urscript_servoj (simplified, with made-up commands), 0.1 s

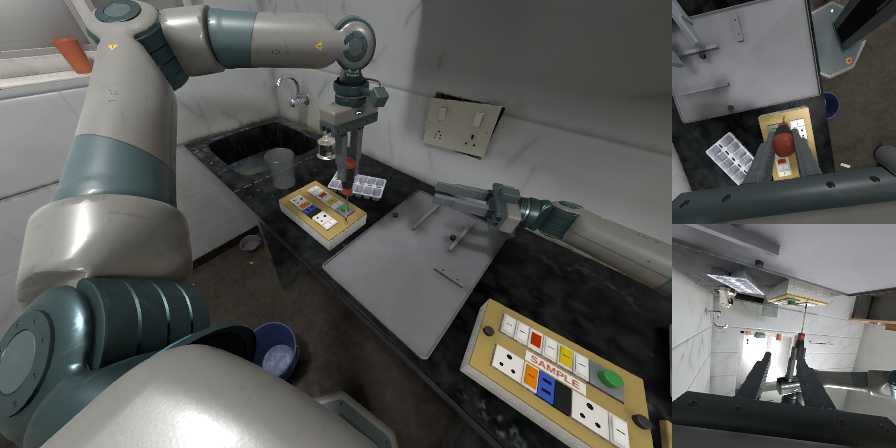R joints 81 27 -97 76 5 51 -105, 656 77 1036, -17 98 0, -98 -17 0, 46. L joints 124 50 -111 108 -69 88 128, 555 293 1074, 0 0 -100, -96 28 0, 29. Torso joints 660. Base. Camera 124 46 1388, 59 39 -71, 55 -84 0
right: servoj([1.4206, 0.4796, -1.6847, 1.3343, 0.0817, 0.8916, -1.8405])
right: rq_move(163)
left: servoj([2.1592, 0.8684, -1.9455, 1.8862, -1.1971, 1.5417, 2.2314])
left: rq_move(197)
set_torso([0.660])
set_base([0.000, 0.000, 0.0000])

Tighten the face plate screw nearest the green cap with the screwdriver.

left: servoj([2.1488, 0.8712, -1.9485, 1.8947, -1.2069, 1.5312, 2.2179])
left: rq_move(216)
